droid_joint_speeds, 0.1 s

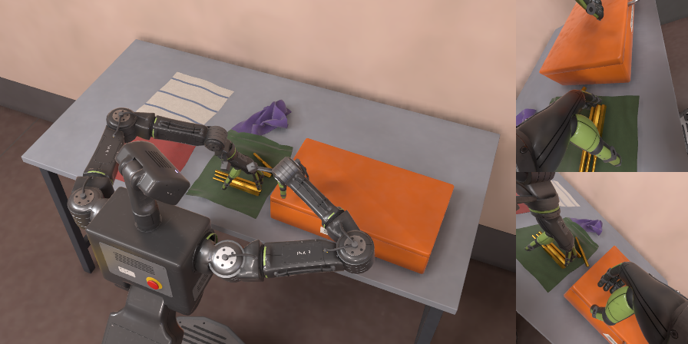R joints 116 69 -99 131 78 -70 54, 412 -220 179, 0 3 -100, 98 21 0, 36, tips 15 21 124, 21 73 125, 4 72 126, -12 73 121, -27 75 109. L joints 94 19 -99 95 87 -56 23, 457 -45 61, -16 10 -98, -55 81 18, 96, tips 15 12 123, 21 -106 124, 4 -107 125, -12 -107 122, -27 -103 103. Torso joints 332. Base. Camera -691 -660 1562, 61 29 -74, 41 -91 -2

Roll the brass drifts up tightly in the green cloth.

[0.00, 0.00, 0.00, 0.00, 0.00, 0.00, 0.00, 0.62, 0.000, 0.000, 0.000, 0.000, 0.000, 0.000, 0.000, 0.000, 0.000, 0.000, 0.000, 0.000, 0.000, 0.000, 0.000, -0.16, -0.14, 0.18, -0.48, 0.44, -0.11, -1.20, 0.00, 0.000, 0.000, 0.000, 0.000, 0.000, 0.000, 0.000, 0.000, 0.000, 0.000, 0.000, 0.000, 0.000, 0.000, 0.000, 0.000, 0.000, 0.000, 0.00]
